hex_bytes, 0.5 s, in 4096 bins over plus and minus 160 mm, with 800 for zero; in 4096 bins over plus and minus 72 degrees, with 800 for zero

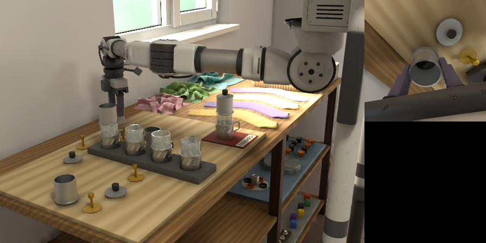R -238 454 1418, 0 100 0, 55 0 -84, 52. Base. Camera 540, -1 33 94, 100 2 0

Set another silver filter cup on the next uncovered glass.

703E414F97F4805800940800800800
